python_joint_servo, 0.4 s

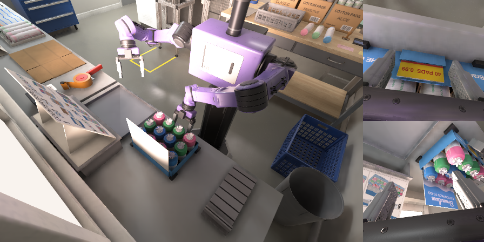R joints 150 118 54 137 -48 -110 20, 377 -334 275, 37 37 -85, -71 71 0, 94. L joints 103 -1 57 117 -93 -75 143, 340 -49 49, 34 -2 -94, 6 100 0, 91. Torso joints 775. Base. Camera 829 268 808, -53 -35 -77, -59 81 5
right.servo_j([2.618, 2.053, 0.934, 2.384, -0.835, -1.926, 0.349])
right.gripper.move(0.094)
left.servo_j([1.797, -0.020, 0.995, 2.036, -1.621, -1.311, 2.500])
left.gripper.move(0.091)
torso.move(0.775)
base.move(0.000, 0.000, 0.000)

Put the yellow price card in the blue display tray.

right.servo_j([2.618, 2.054, 0.931, 2.384, -0.839, -1.924, 0.347])
left.servo_j([1.976, 0.059, 1.154, 2.197, -1.392, -1.404, 2.511])
left.gripper.move(0.094)
torso.move(0.776)
